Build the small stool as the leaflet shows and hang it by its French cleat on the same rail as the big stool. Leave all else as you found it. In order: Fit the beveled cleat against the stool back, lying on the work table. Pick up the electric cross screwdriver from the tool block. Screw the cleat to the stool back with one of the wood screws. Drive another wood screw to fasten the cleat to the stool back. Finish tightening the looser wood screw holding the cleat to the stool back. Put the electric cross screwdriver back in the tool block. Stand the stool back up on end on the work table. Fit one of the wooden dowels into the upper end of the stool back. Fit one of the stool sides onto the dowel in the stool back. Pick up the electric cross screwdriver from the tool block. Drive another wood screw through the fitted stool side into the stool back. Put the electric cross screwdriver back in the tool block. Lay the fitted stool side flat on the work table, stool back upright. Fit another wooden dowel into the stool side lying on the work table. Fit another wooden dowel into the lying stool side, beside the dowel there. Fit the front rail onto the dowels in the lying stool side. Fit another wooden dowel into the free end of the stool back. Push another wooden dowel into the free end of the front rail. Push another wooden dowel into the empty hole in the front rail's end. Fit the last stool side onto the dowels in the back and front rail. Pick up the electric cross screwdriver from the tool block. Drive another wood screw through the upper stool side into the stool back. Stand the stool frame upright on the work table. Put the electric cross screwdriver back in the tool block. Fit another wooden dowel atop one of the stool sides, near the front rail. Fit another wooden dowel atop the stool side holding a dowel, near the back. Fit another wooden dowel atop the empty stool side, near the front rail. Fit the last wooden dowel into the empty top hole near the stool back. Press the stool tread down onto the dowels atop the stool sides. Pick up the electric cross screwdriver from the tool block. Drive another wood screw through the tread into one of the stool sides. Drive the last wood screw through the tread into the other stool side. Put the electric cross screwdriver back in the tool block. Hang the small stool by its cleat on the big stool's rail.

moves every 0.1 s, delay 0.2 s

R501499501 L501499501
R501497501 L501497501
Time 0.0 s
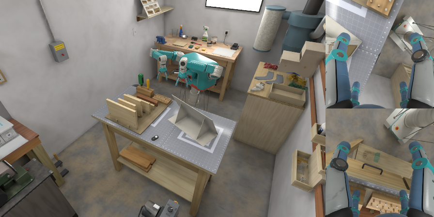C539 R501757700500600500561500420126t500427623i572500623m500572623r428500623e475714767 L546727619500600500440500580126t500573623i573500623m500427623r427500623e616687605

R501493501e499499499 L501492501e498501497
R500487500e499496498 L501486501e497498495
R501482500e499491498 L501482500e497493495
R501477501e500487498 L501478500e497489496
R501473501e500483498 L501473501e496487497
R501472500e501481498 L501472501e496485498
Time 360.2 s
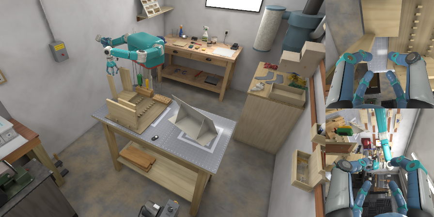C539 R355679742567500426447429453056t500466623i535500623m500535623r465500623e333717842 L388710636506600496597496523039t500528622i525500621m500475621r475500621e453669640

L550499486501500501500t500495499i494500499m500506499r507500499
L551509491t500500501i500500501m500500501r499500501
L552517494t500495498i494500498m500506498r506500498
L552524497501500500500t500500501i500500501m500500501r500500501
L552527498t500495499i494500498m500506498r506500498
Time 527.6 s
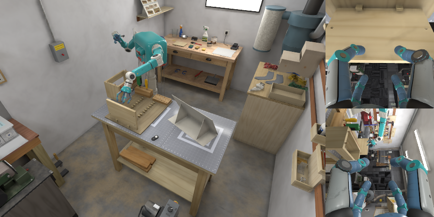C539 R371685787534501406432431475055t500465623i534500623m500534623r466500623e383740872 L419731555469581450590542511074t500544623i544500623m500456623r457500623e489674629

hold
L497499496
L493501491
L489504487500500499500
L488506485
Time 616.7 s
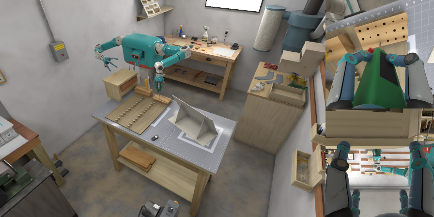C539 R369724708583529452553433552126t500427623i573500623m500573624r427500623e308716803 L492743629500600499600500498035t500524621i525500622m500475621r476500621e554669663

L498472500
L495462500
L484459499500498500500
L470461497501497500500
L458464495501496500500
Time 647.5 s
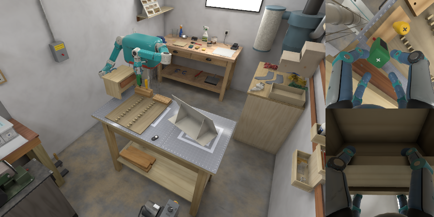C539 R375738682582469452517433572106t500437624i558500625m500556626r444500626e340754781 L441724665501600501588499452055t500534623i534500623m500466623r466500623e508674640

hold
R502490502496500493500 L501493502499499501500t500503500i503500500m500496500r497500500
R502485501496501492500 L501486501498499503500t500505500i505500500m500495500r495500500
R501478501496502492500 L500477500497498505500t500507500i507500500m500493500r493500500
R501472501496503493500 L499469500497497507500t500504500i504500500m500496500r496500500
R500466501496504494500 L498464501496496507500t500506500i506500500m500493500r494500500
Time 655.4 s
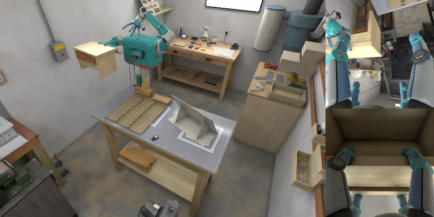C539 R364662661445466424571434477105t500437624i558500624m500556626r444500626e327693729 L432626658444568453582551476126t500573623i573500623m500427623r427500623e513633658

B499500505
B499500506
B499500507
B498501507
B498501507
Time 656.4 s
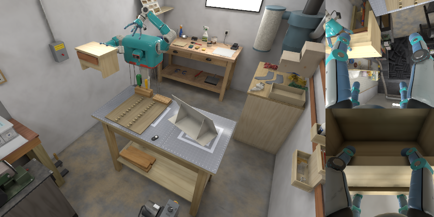C539 R368662660447466422572434480105t500437624i558500624m500556626r444500626e329693727 L436626659446568451583551480126t500573623i573500623m500427623r427500623e517633662

B497503511
B497503512
B496504513
B496504514
B496504515
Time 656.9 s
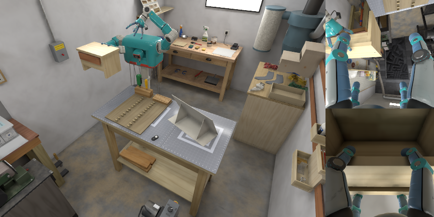C539 R372662659450466420573434483105t500437624i558500624m500556626r444500626e330693725 L440626661447568449584551482126t500573623i573500623m500427623r427500623e521633666

B496505516
B496506517
L502498503 B496506518
B495507518
B495507519
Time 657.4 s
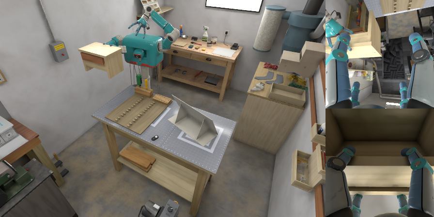C539 R377662658454466418573434486105t500437624i558500624m500556626r444500626e333693722 L445626663450568447585551486126t500573623i573500623m500427623r427500623e525633672

R501492503 B495508522
B495508522
R501493502 B495509523
L502498503 B496509525
B496510525
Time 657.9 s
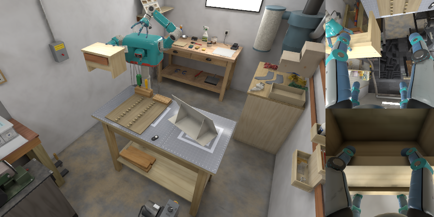C539 R383662658458466416574434490105t500437624i558500624m500556626r444500626e335693719 L450626666453568444585551490126t500573623i573500623m500427623r427500623e530633679

R501493502494500503500 B495511524
R500493503 B495512526
B495512529
B495513529
B496514531
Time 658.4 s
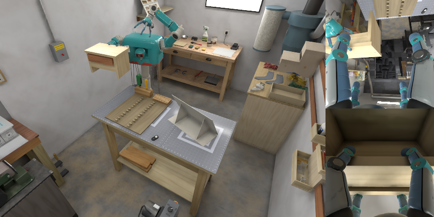C539 R390662657463467413575434494105t500437624i557500624m500556626r444500626e339693716 L457626670456568442586551496126t500573623i573500623m500427623r427500623e536633688

B496514532
B496515531
L501498504 B496516534
B496516534
R501492503 L502498504 B496517536
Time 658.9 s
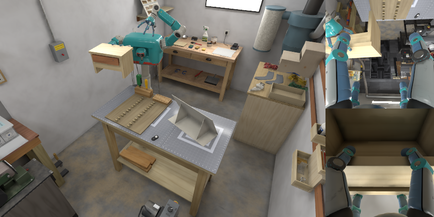C539 R398662657469467411575434499105t500437624i557500624m500556626r444500626e343693712 L464626675460568439586551502126t500573623i573500623m500427623r427500623e542633698

B496518538
B497519538
B497519538
B496521535
B495521537
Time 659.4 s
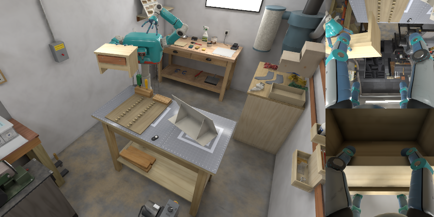C539 R408662658477467409575434506105t500437624i557500624m500556626r444500626e349693708 L472626681466568435585551509126t500573623i573500623m500427623r427500623e548633710

B496522542
B496522543
B495524538
B495524541
B495525545
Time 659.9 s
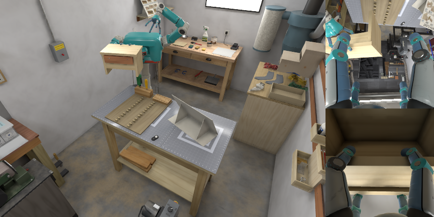C539 R418662659485466407574434512105t500437624i557500624m500556626r444500626e354693704 L480626687471568433584552516126t500573623i573500623m500427623r427500623e552633722

B495526543
B494527544
L501498503 B494528545
B494528548
R501493503 B494529547
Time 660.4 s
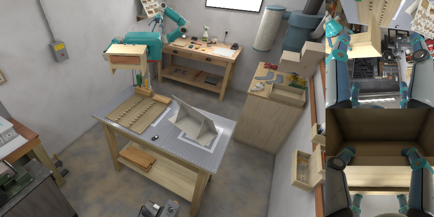C539 R427662661492467406573434518105t500437624i557500624m500556626r444500626e360693700 L486626694476568431583552523126t500573623i573500623m500427623r427500623e556633735

B494530548
B494531549
B494532547
B494533547
B493534548
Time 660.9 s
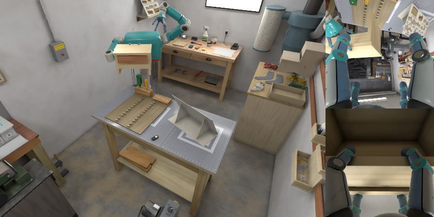C539 R438662663502467406570434525105t500437624i557500624m500556626r444500626e367693696 L494626702483568429580551531126t500573623i573500623m500427623r427500623e559633750

B493535548
B493535552
B493536550
B492537549
B492538551
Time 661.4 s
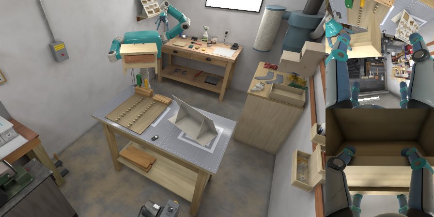C539 R448662667510466406568434531105t500437624i558500624m500556626r444500626e375693693 L500626711490568428577552538126t500573623i573500623m500427623r427500623e560633764

L499498505 B493539554
B493540552
B492541546
B492542549
B492542554
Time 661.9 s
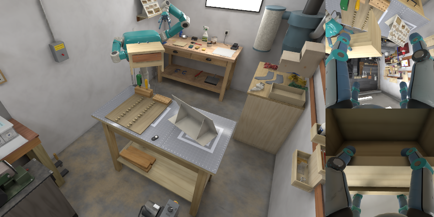C539 R458662672519466408565434538105t500437624i557500624m500556626r444500626e383693690 L506626720497568427573552545126t500573623i573500623m500427623r427500623e561633779

B492544549
R500493503493501499500 B492545550
B491545553
B491546551
B492547551
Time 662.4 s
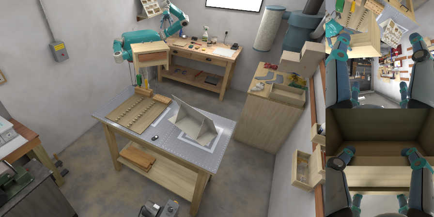C539 R468662677528467410561434543105t500437624i558500624m500556626r444500626e391693688 L510626729504568427568552552126t500573623i573500623m500427623r427500623e560633793

B492548552
B492550545
B491550548
B491551551
B491552551
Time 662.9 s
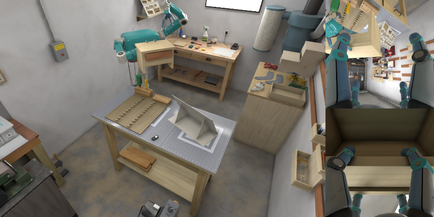C539 R476662682536467413557434549105t500437624i558500624m500556626r444500626e398693687 L515626738510568428563552558126t500573623i573500623m500427623r427500623e557633807

B491553550
R499493501494500497500 B491554551
L498498502 B491555551
B491556547
B491557548
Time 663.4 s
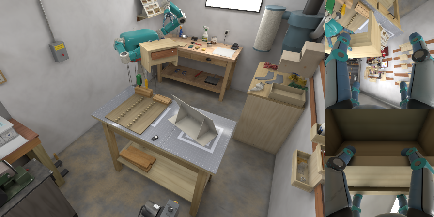C539 R485662688544467416552434554105t500437624i558500624m500556626r444500626e407693686 L517626748517568429558551563126t500573623i573500623m500427623r427500623e554633820

B491557550
B491558548
B491559545
R497493501 B491560547
B491561546
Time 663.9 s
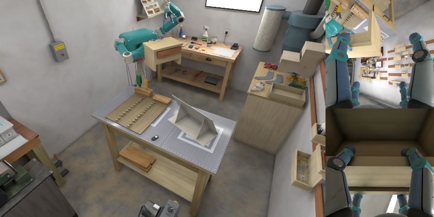C539 R491662695550467420548434558105t500437624i558500624m500555626r444500626e414693686 L519626757523568431552552568126t500573623i573500623m500427623r427500623e549633831

B491562543
B491563543
B491563546
B491564541
B491566536
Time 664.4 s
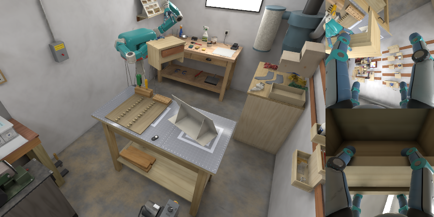C539 R498662701557467425543434561105t500437624i558500624m500555626r444500626e421693686 L520626765529568433546551572126t500573623i573500623m500427623r427500623e545633842

B491566541
B491566544
B492568536
B492569530
B491570530
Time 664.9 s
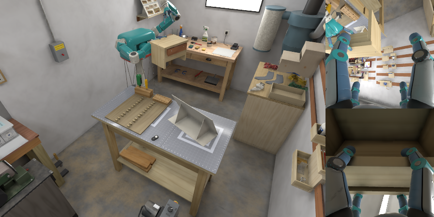C539 R504662708563467430537434565105t500437624i558500624m500555626r444500626e430693687 L521626773534568435541552575126t500573623i573500623m500427623r427500623e539633852

B491570530
B491570536
B491571536
B492572528
B491573531
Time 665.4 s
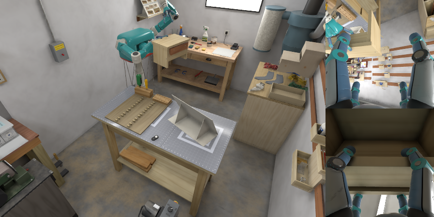C539 R507662713566467433534434567105t500437624i558500624m500555626r444500626e435693687 L521626780538568437536551578126t500573623i573500623m500427623r427500623e535633859

B492574526
R496493501495501495500 B492574525
B492575524
R499493502495500495500 B492576518
B492576522
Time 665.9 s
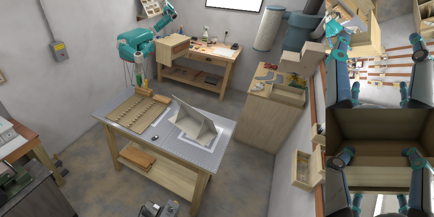C539 R512662718570467437530434569105t500437624i558500624m500555626r444500626e441693689 L521626785541568439532552580126t500573623i573500623m500427623r427500623e530633866

B492576526
B493577522
B493578508
B493580500
R492493493 B491578515
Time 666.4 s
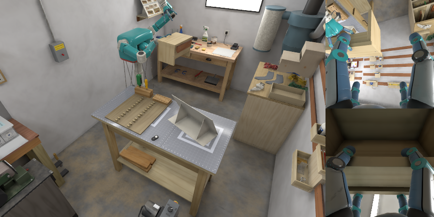C539 R517662724574466442526435571105t500437624i558500624m500555626r444500626e447693690 L522626792545568442527552581126t500573623i573500623m500427623r427500623e525633873

R494492501496500494500 B492577527
R499492507496500494500 B493577530
B495578524
B496579508
B498581488
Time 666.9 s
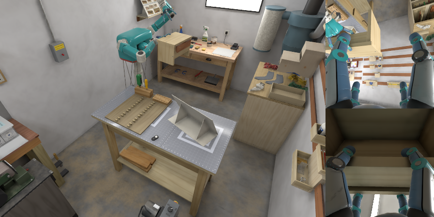C539 R517662727575466443524434571105t500437624i558500624m500555626r444500626e447693691 L520626795546568443525552582126t500573623i573500623m500427623r427500623e523633874

R493493492 B496581488
B493577522
R497490511 B495577528
hold
hold
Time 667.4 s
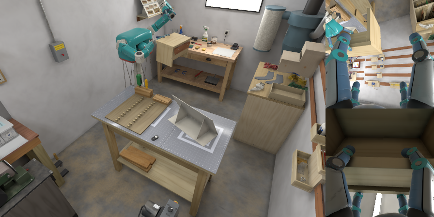C539 R512662723573467440527434570105t500436624i558500624m500555626r444500626e443693691 L518626791544568442528551581126t500573623i573500623m500427623r427500623e524633873

hold
R496494491
hold
hold
hold
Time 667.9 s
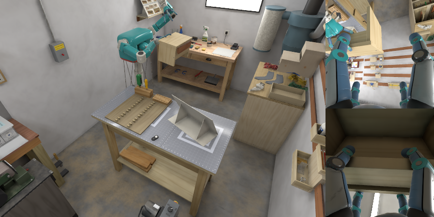C539 R514663722573467440528434570106t500436624i558500624m500555626r444500626e445693691 L521627790543569442528551581126t500573623i573500623m500427623r427500623e524634874

R504493508
R505495503
hold
hold
hold
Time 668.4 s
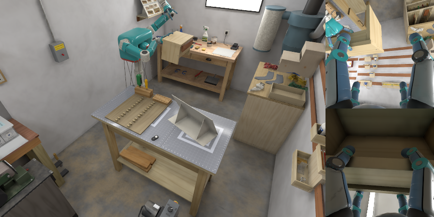C539 R522662732578467447521434572106t500436624i558500624m500555626r444500626e454693694 L524627799547568444522552583126t500573623i573500623m500427623r427500623e519634881

R500493514496497495500 L495496510 B503498518
R509499517497496498500t500527492i457500474m500463473r531500476 L504499513499499500500
R504497500496500496500t500525485i461500474m500487484r512500486 L504500501500500500500 B500500500
R499498491t500523487i469500481m500486485r496500499 L494498494
R493497488498503497500t500499498i483500492m500502498r481500512 L493497492500502500500
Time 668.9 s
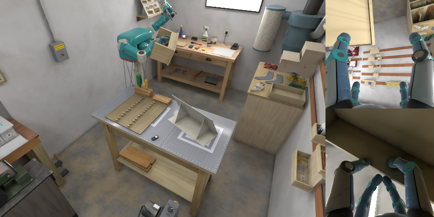C539 R518662730575463445522435573027t500476623i531500623m500516623r502500609e448693693 L522626798546568443525552582126t500573623i573500623m500427623r427500623e523634878

R496499497499502499500t500478508i514500508m500518508r466500520 L496498499500501500500
Rt500481508i513500507m500516507r469500519
R502502505t500491503i509500504m500507503r488500505
R500505499505500505500t500492502i517500504m500517504r486500502 L498498499
Rt500486502i523500504m500523504r480500502 L499499498
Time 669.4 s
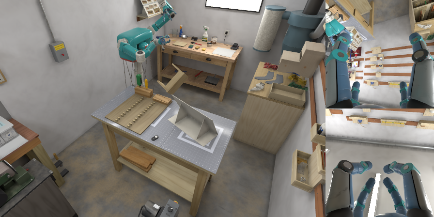C539 R515661727572459444522438575035t500471621i520500619m500520620r476500622e445693691 L520626795544568441528552581126t500573623i573500623m500427623r427500623e524633875

R500501502t500478502i528500503m500529503r473500502 L500499502500499500500
Rm500520500 L499498505
R500498503 L498498503
hold
R500499500500499500500
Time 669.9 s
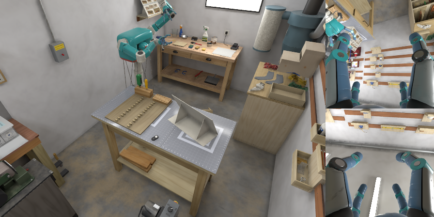C539 R515663726573464442525436572086t500450624i549500624m500549624r451500624e445694692 L520626795545568442528552581126t500573623i573500623m500427623r427500623e524633875

hold
hold
L498498501
hold
hold
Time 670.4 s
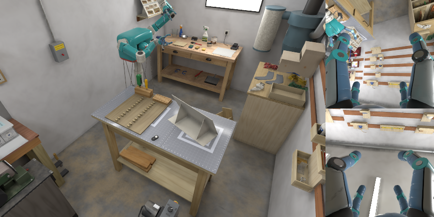C539 R516663726574464443525436572090t500448624i551500623m500551623r448500623e445694692 L520626794545568442528551581126t500573623i573500623m500427623r427500623e524633875

hold
hold
R501496501499499498500
R505493502499498495500
R509490503498496492500
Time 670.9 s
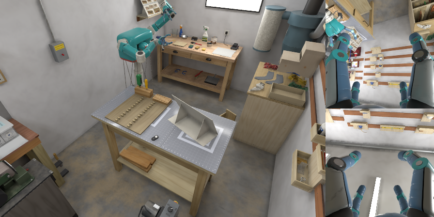C539 R516663726574464443525436572090t500448624i551500623m500551623r448500623e445694692 L520626794545568442528551581126t500573623i573500623m500427623r427500623e524633875

R513488506496493490500
R517485507494491488500e501503502
R519484510492489486500e501505502
R522486513490487486500e501506502
R524490516487485488500e500505501
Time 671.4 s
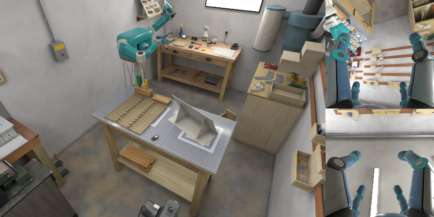C539 R523657729572447455504438578090t500448624i551500623m500551623r448500623e445694693 L520626794545568442528551581126t500573623i573500623m500427623r427500623e524633875

R526495518484483492500e500505501
R527503520482483496500e500504501
R529513521480483500500e501504502
R532524520479484505500e500506502
R534535516478486511500e501505502
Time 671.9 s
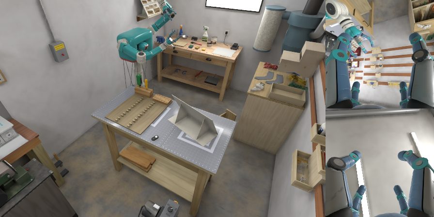C539 R537655740570429493471463588090t500448624i551500623m500552623r448500623e446696694 L520626794545568442528551581126t500573623i573500623m500427623r427500623e524633875

R534544509479488515500e499506501
R532550502481491519500e500504501
R529554495482495521500e500504501
R526555489484498521500e500504502
R521553483487501521500e502504502
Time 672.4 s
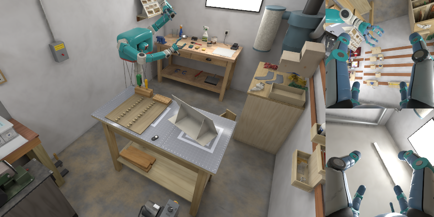C539 R556678746582454533456487589090t500448624i551500623m500552623r448500623e447699695 L520626794545568442528551581126t500573623i573500623m500427623r427500623e524633875

R516546481489503519500e501502501
R511538481491503515500e500502501
R507528484494503512500
R504518489497503508500
R502507495498501504500
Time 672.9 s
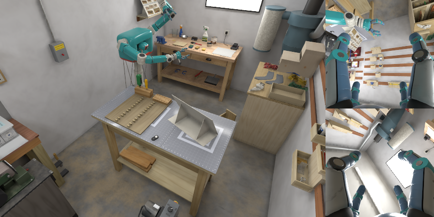C539 R566705737592491537462493592090t500448624i551500623m500552623r448500623e447701696 L520626794545568442528551581126t500573623i573500623m500427623r427500623e524633875

R500500499499500501500
hold
R499499501
hold
R499499501
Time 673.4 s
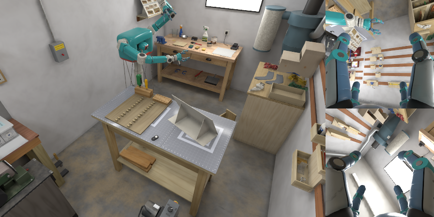C539 R567708734593497536464494593090t500448624i551500623m500552623r448500623e447700696 L520626794545568442528551581126t500573623i573500623m500427623r427500623e524633875

R498501502499500501500
R497505504498499504500
R495511506497498507500
R493515507495498509500
R491521508494498512500
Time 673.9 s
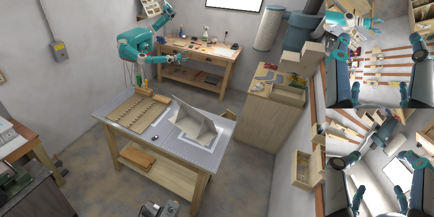C539 R566711735593501537463494593090t500448624i551500623m500552623r448500623e447701696 L520626794545568442528551581126t500573623i573500623m500427623r427500623e524633875

R488524508493498514500
R485526506491498515500
R482528503489498517500e494506496
R479529500488499518500e495508497
R476529496488500518500e493509496
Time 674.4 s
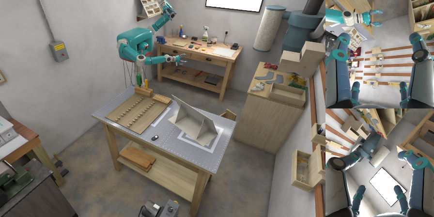C539 R560725738588529538461498592090t500448624i551500623m500552623r448500623e445705695 L520626794545568442528551581126t500573623i573500623m500427623r427500623e524633875

R474526490487502518500e492509496
R471524485486504518500e492509496
R470521481485505518500e492509497
R469518478485506518500e492510498
R468513475486508516500e493509498
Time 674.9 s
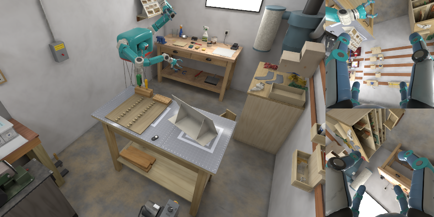C539 R546740733574564523464508593090t500448624i551500623m500552623r448500623e440710693 L520626794545568442528551581126t500573623i573500623m500427623r427500623e524633875

R468509473487509515500e492509498
R469506474487509514500e493508498
R471503475488509512500e495507499
R474500477490509510500e495506499
R476499480492508509500e495505499
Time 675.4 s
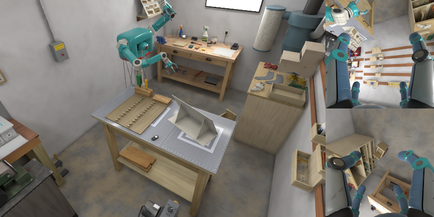C539 R529747718554584494474523594090t500448624i551500623m500552623r448500623e436715691 L520626794545568442528551581126t500573623i573500623m500427623r427500623e524633875

R480498484493507507500e496504499
R485498488495506505500e498503500
R490498493497504503500e499502500
R495498497498502502500
R498498500
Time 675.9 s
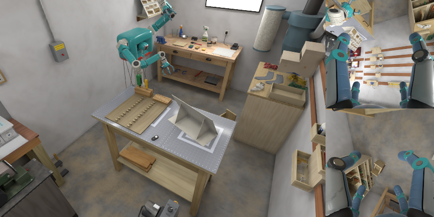C539 R519747708541588477483532593090t500448624i551500623m500552623r448500623e433718691 L520626794545568442528551581126t500573623i573500623m500427623r427500623e524633875

hold
hold
hold
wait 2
R500500500
R501501499
